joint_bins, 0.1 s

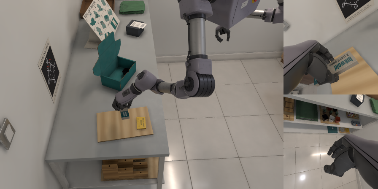R joints -54 24 139 12 -71 8, 123 -319 199, -42 -7 -90, 89 16 -43, 31, tips 15 24 124, 23 70 125, 5 69 125, -11 40 66, -27 38 59. L joints -48 31 106 -30 -53 102, 195 503 145, 6 11 -99, -52 -85 -12, 35, tips 14 -14 124, 22 -64 126, 5 -65 125, -12 -42 56, -28 -40 51. Torso joints 774. Base. Camera -487 1005 1110, 50 -48 -72, -70 -72 -2

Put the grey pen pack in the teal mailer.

128 125 128 127 127 126 81 128 128 128 128 128 128 128 128 128 128 128 128 128 128 128 141 116 128 128 126 108 55 128 128 128 128 128 128 128 128 128 128 128 128 128 128 128 128 128 128 128
